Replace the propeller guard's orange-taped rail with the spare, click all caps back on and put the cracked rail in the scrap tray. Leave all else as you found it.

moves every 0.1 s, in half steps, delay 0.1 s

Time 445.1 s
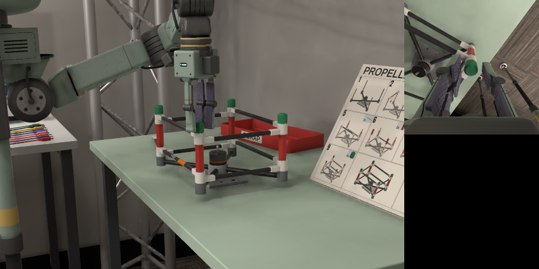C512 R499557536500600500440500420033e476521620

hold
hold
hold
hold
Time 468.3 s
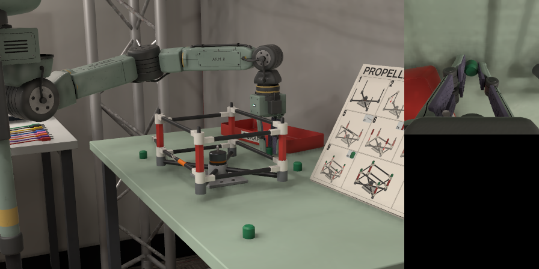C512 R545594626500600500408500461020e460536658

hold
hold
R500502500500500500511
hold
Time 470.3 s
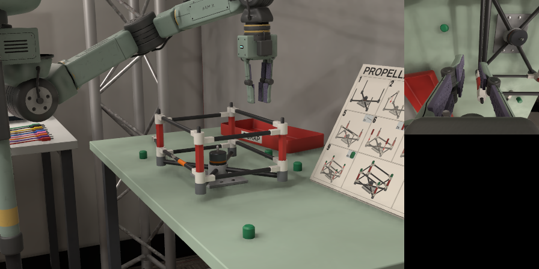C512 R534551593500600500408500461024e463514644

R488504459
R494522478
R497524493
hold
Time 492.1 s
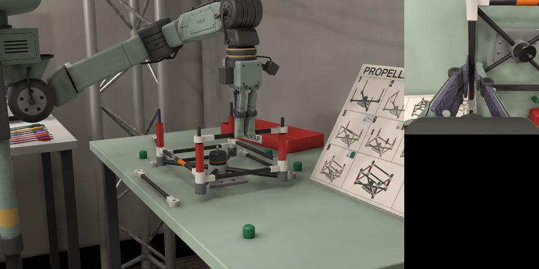C512 R522562546500600500461500592009e474518621

R500438498e492470482
R503458486
R506486473
R512524455
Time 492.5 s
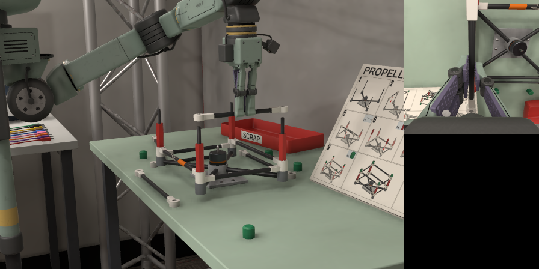C512 R522551544500600500461500592009e473513618

R518552443
R522572427e521534439
R521578421e519534432
R522582417e518542426
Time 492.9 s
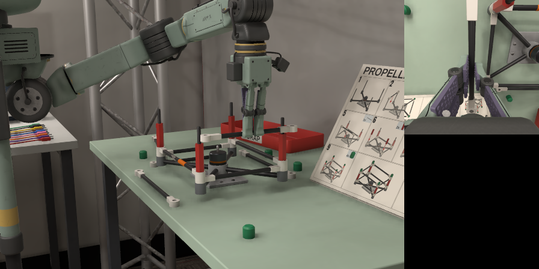C512 R526562531499600500461499592009e477518607

R522582417e514546423
R523580419e509546420
R520574425
R517566440
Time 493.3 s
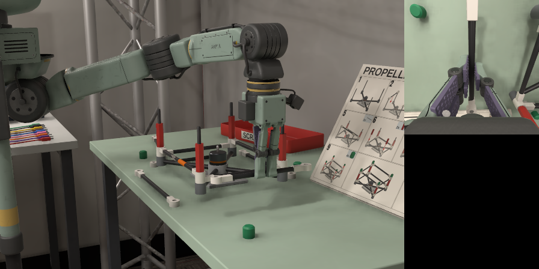C512 R531579515499600501461499592009e479527590

R514560456
R509552477
R504546491
R500536498
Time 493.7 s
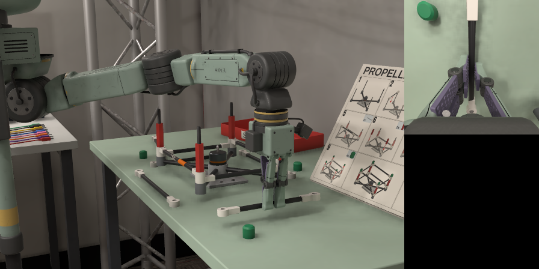C512 R533591507500600500461500592009e480535580

R500528500
R500514500e502502500
Re500496500
hold
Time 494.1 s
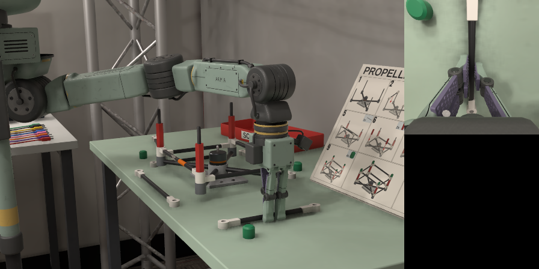C512 R533596507500600500461500592009e480538580

hold
R500500500500500500511
hold
hold
hold
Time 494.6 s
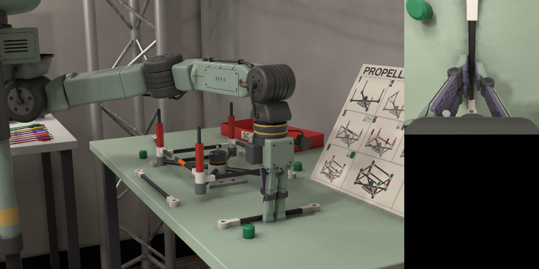C512 R533596507500600500461500592013e480537580

R500498502
R500480502
R497454503500500500510
R488424510
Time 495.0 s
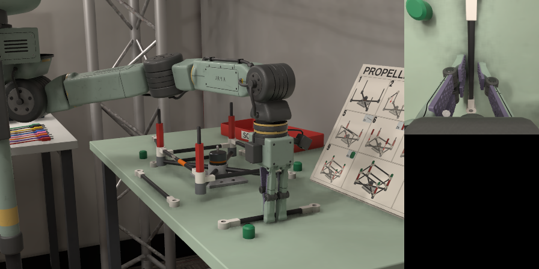C512 R533594507500600500461500592020e480537581

R475406519e492444529
R460400532
R450408544
R439422554
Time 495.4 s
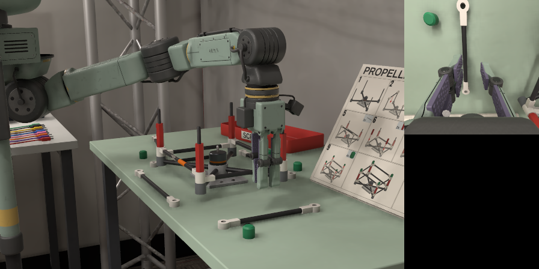C512 R528577511501600500461500592030e479526586

R432430559e486450583
R427432562e480448584
R430434561e478454575
R435440556e478464565
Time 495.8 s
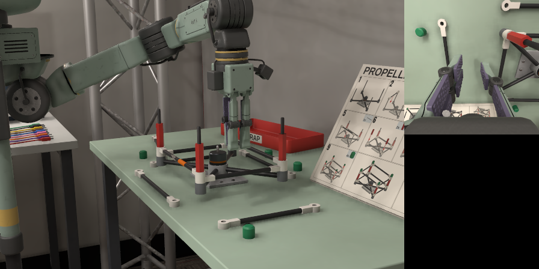C512 R514561522501600500461501592030e476516603

R440448553e478470557
R450470544e488494548
R460494534e502520539
R477516522
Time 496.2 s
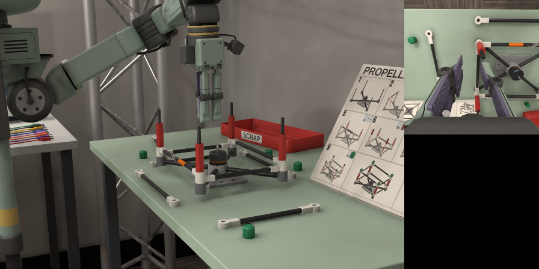C512 R502551533501600500461501592030e472510616

R490528508
R497522503
hold
R500500500
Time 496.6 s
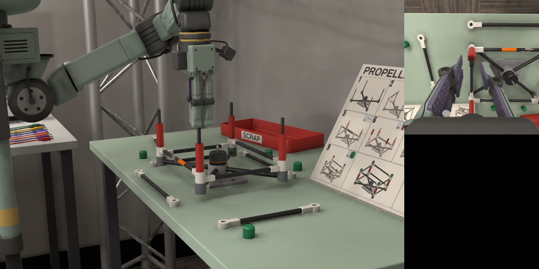C512 R499554536500600500461500592030e473514620

hold
R500504498
R500520500
R500538500
R502552500
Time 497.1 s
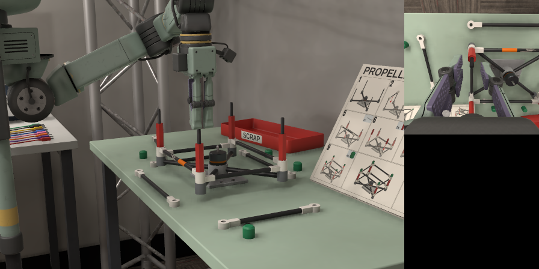C512 R499556536500600500461500592030e473515620

R500558500e506522509
R500564500e506522509
R500562500e506524509
R500550500
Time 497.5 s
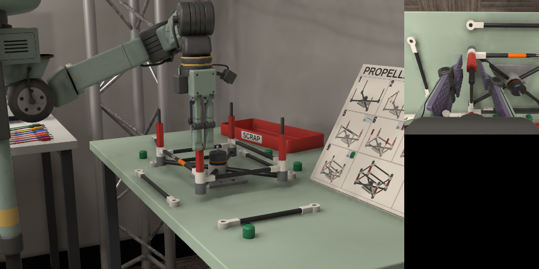C512 R499568536500600500461500592030e475520622

R502538500500500500470
R500520500
R500508500
R500502500
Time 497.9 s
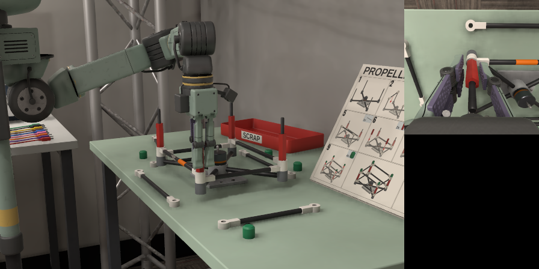C512 R499576536500600500461500592023e476524623

hold
hold
R500480500
R500458500
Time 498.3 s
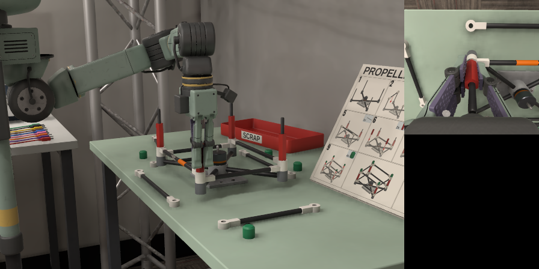C512 R499576536500600500461500592016e476524623

R500440500e491470494
R500432500e490464492
R500426500e490466488
R500428500e490468488
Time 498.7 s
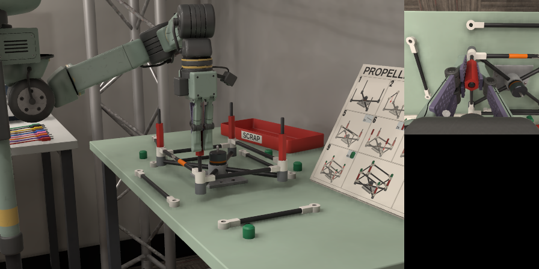C512 R499565536500600500461500592016e475519622

R500434500e490470488
R502438498500496500500e489468485
R516462493500482500500
R531488490500462500500
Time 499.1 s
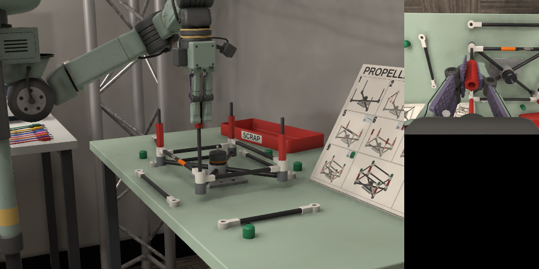C512 R499551536500600500460500592016e473513619

R550518484500440500500
R561536480500424500500e509506467
R566546479500422500500e509506465
R557544482498432498500e508508471
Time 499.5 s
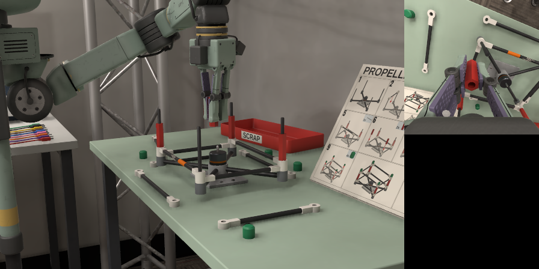C512 R508553533499600500428499570016e474512613

R539550488498452498500e510516484
R522562492500472498500e511524496
R509580498500488498500e512532509
R502596498e513540515
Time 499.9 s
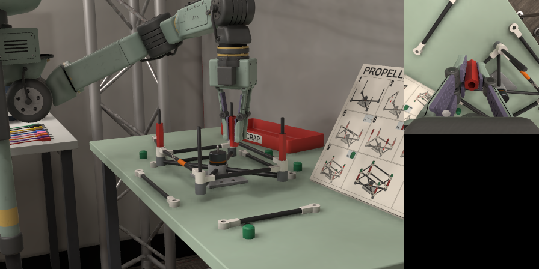C512 R517563530500600500408499539016e476515609

R502602500e513544515
R500596500e514542511
R500576500e510534508
R500554500e507524506
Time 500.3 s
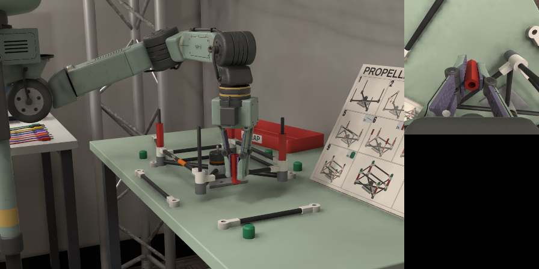C512 R518583530500600500407500538016e478524611

R500536500
R498526500
R500514500
R500504500
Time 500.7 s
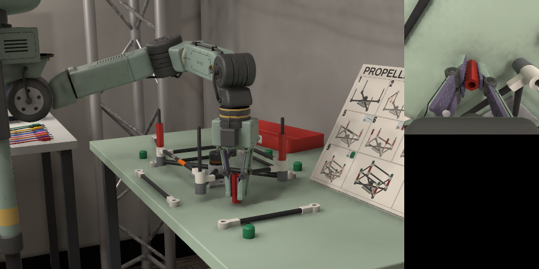C512 R517592530500600500407500538016e480528612

hold
hold
R500502500500500500511
hold
hold
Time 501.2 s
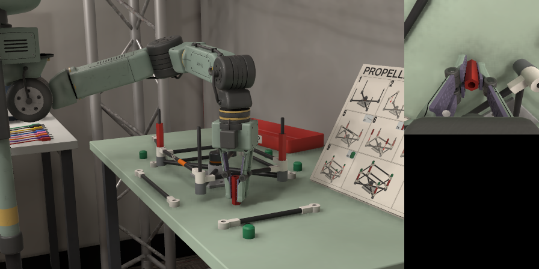C512 R517593530500600500407500538016e480528612

hold
hold
hold
R500488500
R500468500
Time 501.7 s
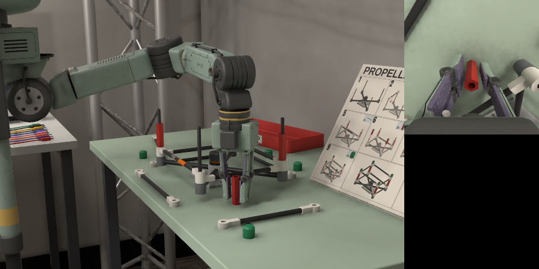C512 R517593530500600500407500538027e480529612

R500440502e493472496
R497414505e486456499
R490400516500504500503e481450510
R479402532500512500500e478452528
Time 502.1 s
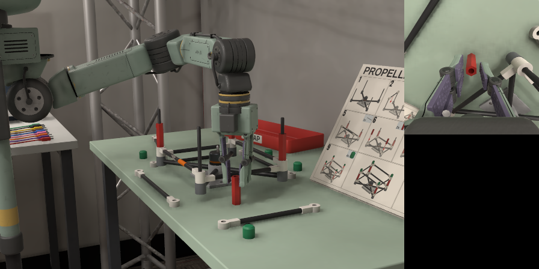C512 R517582530500600500407500538027e478523612

R464416554500520500500e475460552
R450438573500526502500e470470575
R443460584502528502500e465480589
R440472591502530502500e462490592
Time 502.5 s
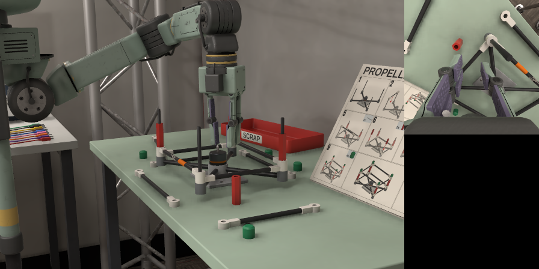C512 R510564540501600499413501549030e473515622

R440478591502532502500e458498593
R440480591502532502500e454504590
R437480593502532502500e450508590
R437480593502532502500e447512587
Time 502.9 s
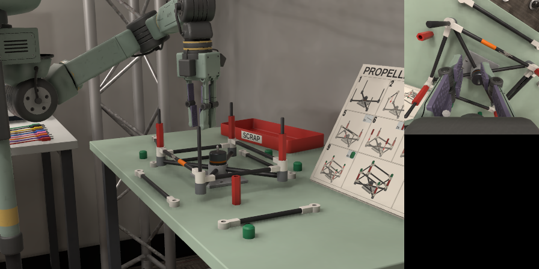C512 R498559559501600500426501567030e464513642

R440482591502532502500e446518582
R437482593502532502500e440522581
R440482589502530502500e441528573
R443482586502530502500e439524567
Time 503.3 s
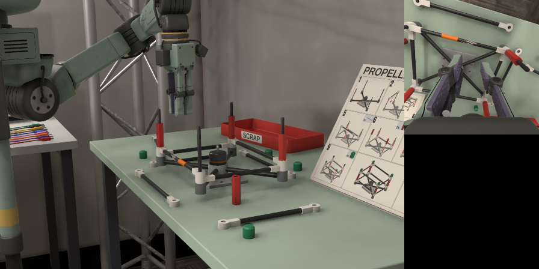C512 R485555578501600500442501582030e452517659

R452486573500526502500e431504555
R463492558500520502500e438494540
R476504536502512502500e462502527
R486516519502506502500
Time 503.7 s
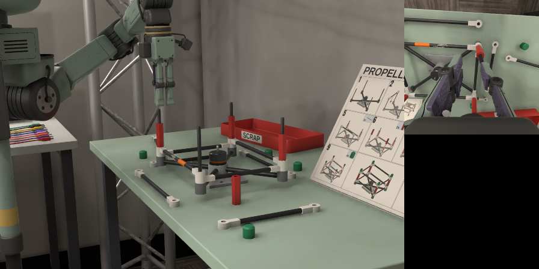C512 R475552593501600499458501591030e438519671

R494520509
R500512502500502500500
R500504500
hold
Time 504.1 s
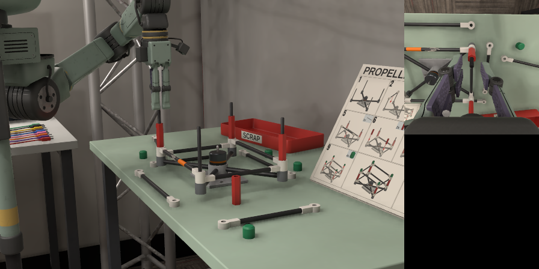C512 R473555596500600500461500592030e436521674

hold
R500518500
R502538500
R502554500e500524508
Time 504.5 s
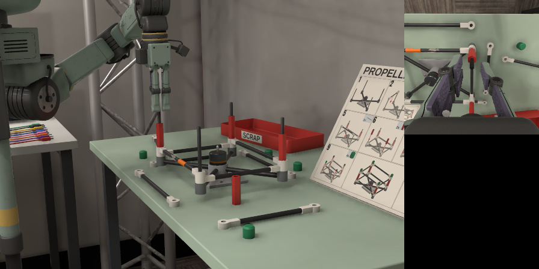C512 R473557596500600500461500592030e436522674

R500558502e498524508
R500562502e498528510
R500562502e500530508
R502552500
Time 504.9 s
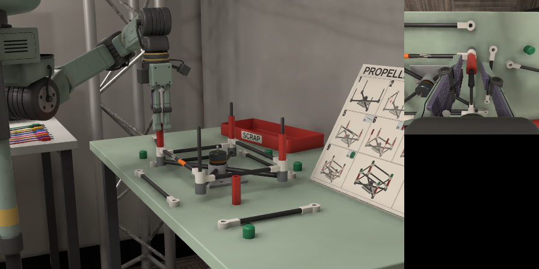C512 R474569596500600500461500592030e436527676

R500538500500498500470
R500520500
R500508500
hold
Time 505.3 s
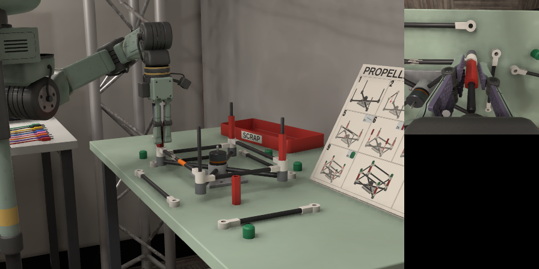C512 R474576596500600500460500592019e437532677

R500500500
hold
hold
R500482500
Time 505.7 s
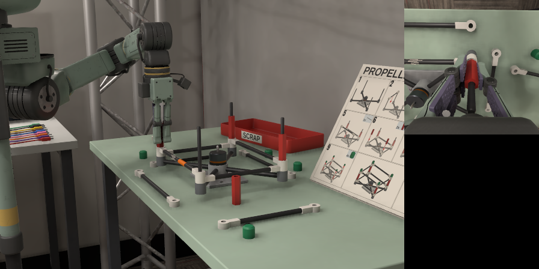C512 R474576596500600500460500592016e437532677

R500460500
R500442500e498468491
R500434500e499462487
R500430500e499462487
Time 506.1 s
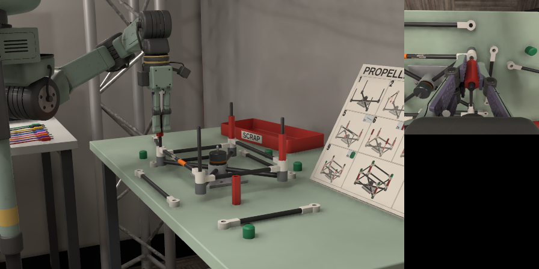C512 R474567596500600500460500592016e436528676

R500430498e501466488
R500434500e501468488
R502440502e501472488
R505460513e495486497
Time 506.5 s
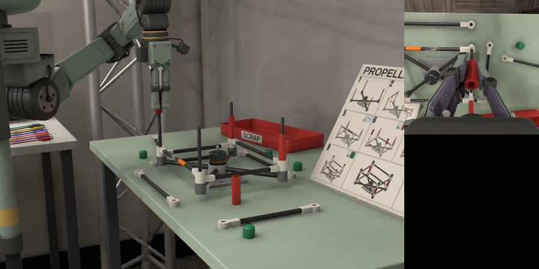C512 R474553596500600500460500592016e436521674

R509482526e484496507
R515514544e463498519
R522536560e453510529
R527552573e444514531
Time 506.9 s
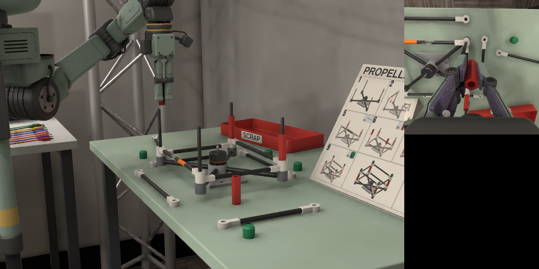C512 R476551603500600500460500592016e432519675

R529560582e440514530
R531562586e449528530
R531562586e457536528
R526558577e459520520
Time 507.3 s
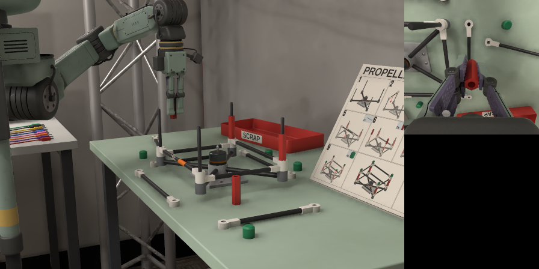C512 R482563619499600499460500592016e421523681

R523554572e460508514
R519550555e475514511
R515556536e488524510
R507564516
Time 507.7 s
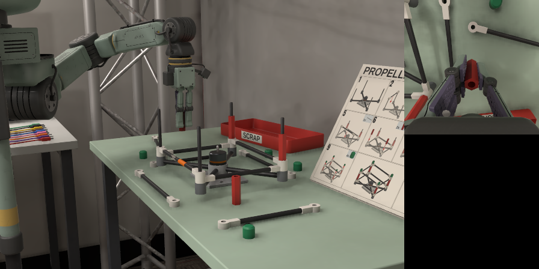C512 R487575633499600499460500592016e414527685

R501570504
R500562500
R500550500
R500534500e500512502
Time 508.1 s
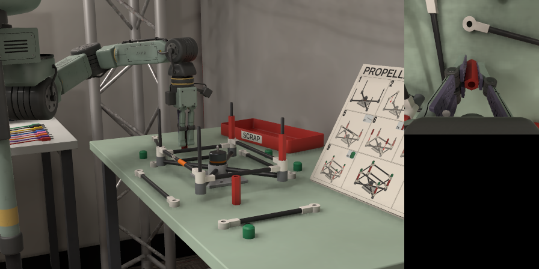C512 R487588634500600500461500592016e414535686

R500524500
R500512500
hold
hold
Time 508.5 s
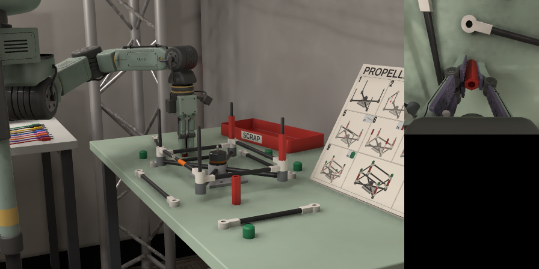C512 R487593634500600500460500592016e414537687

R500500500500500500511
hold
hold
hold
R500496500
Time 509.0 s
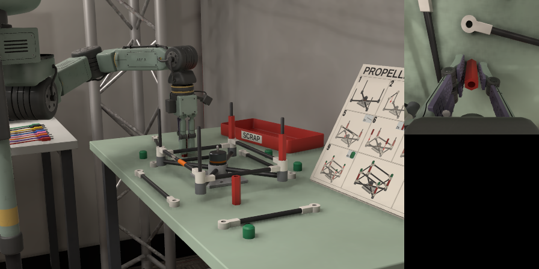C512 R487593634500600500460500592026e414537687

R500478500
R500456500
R500426498500498500500e502458490
R500406490500492500497e505446487
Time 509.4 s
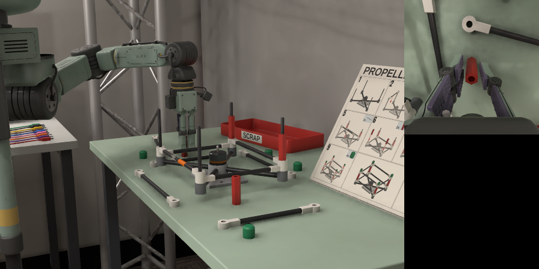C512 R487588634500600500460500592027e414535686

R499400467500478500500e517438479
R498412442500464500500e526434473
R499440418500448500500e536432465
R499464398500434502500e553450462
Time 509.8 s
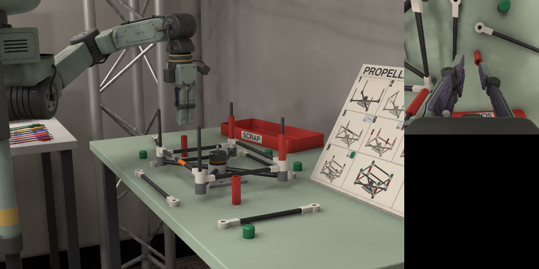C512 R487569628500600500448500585024e416523683

R497484389500426502500e570472462
R498492385500424500500e578488461
R498494385498424500500e581494456
R498494383498424500500e590506450
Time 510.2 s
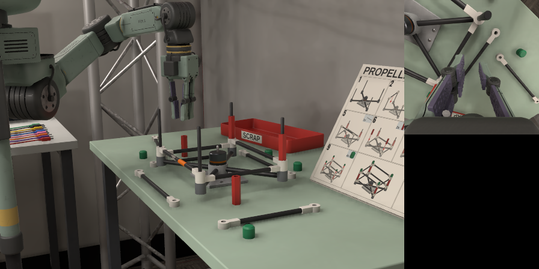C512 R487564606500600501413500550024e429515675

R500494385498424500500e588504443
R499496389498426500500e581502438
R498502395498428500500e577506435
R499512410498438500500e566510440
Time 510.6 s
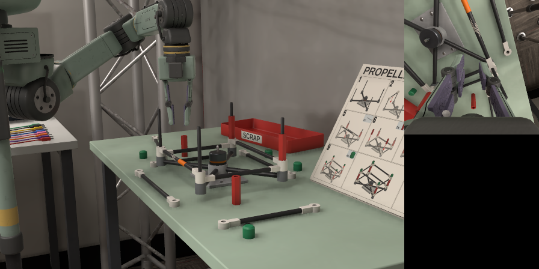C512 R486563582500600500400500498024e447515662

R498536432498454500500
R498556453500468500500
R499554477500482500500
R500540492
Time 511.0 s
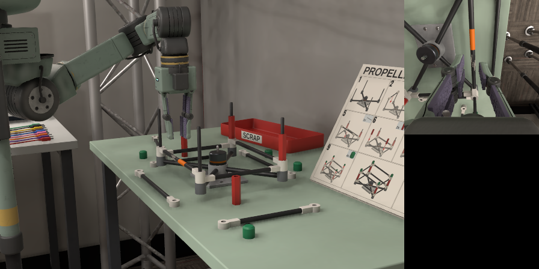C512 R486569567500600501407500464024e458516652

R500522500
R500508500
hold
hold
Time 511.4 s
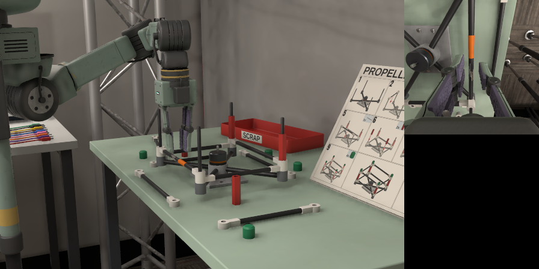C512 R486575566500600501408500461024e460519652

R500516502
R502532502
R502536502e501512504
R500528500498500500476e499508504
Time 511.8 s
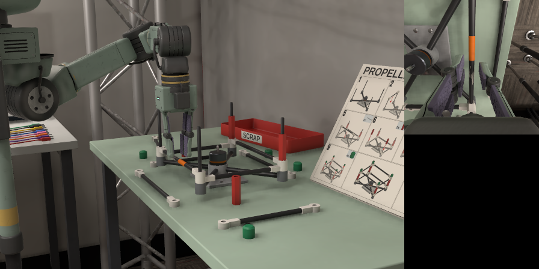C512 R486579566500600500408500461024e460520652

R500516502
R500508502
hold
hold
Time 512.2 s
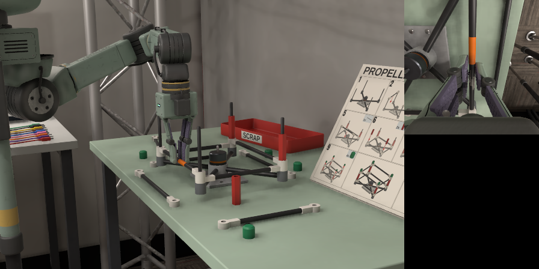C512 R486582566500600500408500461010e460522653

hold
hold
hold
R500480500
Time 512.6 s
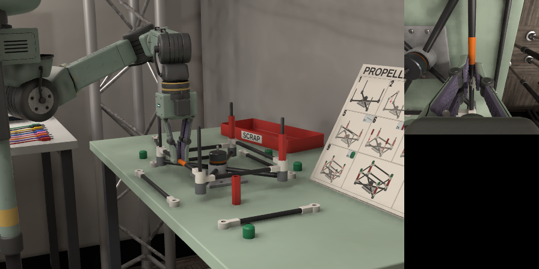C512 R486582566500600500408500461009e460522653

R500458500
R500438500
R500432500e491468492
R500428500e490464490
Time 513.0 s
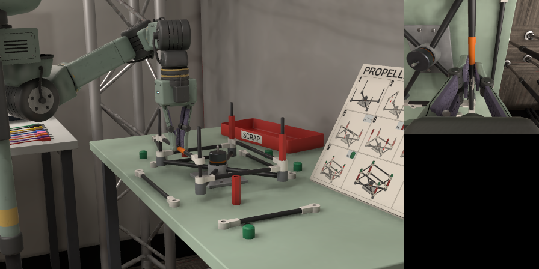C512 R486573566500600499408500461009e459519653

R500428500e490466488
R500428500e490470488
R502430500
R503436505
